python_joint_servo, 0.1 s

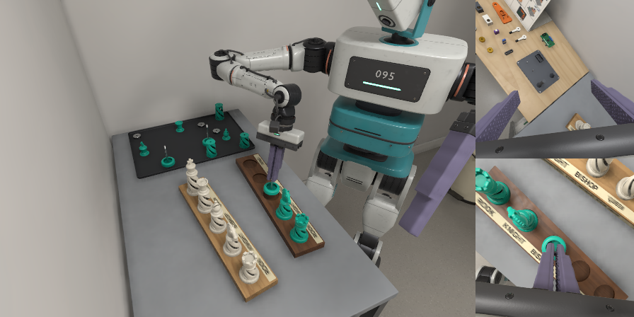R joints 83 56 -87 131 74 -87 74, 390 -202 904, 21 0 -98, 1 -100 0, 5. L joints 116 23 -87 50 92 -81 59, 701 186 1220, 55 -14 -82, 38 -84 40, 128. Torso joints 353. Camera 1008 80 1506, -65 -44 -62, -55 84 -1
right.servo_j([1.449, 0.982, -1.514, 2.289, 1.286, -1.522, 1.299])
right.gripper.move(0.005)
left.servo_j([2.018, 0.398, -1.527, 0.874, 1.607, -1.411, 1.027])
left.gripper.move(0.128)
torso.move(0.353)

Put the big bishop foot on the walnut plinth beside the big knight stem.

right.servo_j([1.414, 0.980, -1.536, 2.283, 1.238, -1.496, 1.302])
right.gripper.move(0.000)
